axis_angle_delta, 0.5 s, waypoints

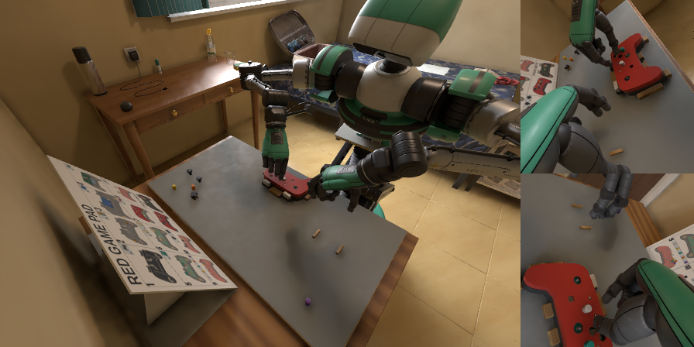R 479 -116 81, 0 0 -100, 73 68 0, 9, tips 15 30 124, 15 64 126, 6 44 72, -10 42 65, -21 39 59. L 503 73 117, 0 0 -100, -16 99 0, 78, tips 15 0 124, 24 -93 125, 6 -94 125, -10 -40 66, -21 -39 60. Base. Camera 913 213 564, -54 -52 -67, -68 73 -2

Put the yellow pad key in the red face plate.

right position: 12.4 -13.3 1.3; rotation: -0.02 -0.01 -1.00 6.9; gripper: 0.9; thumb: 0.0 0.0 0.0; index: 0.0 0.0 0.0; middle: 0.0 0.0 0.2; ring: 0.0 -0.1 0.0; little: 0.0 0.0 0.1
left position: 0.0 0.0 0.0; gripper: 7.8; middle: 0.0 0.0 0.0; little: 0.0 0.0 0.0
base: 0.0 0.0 0.0
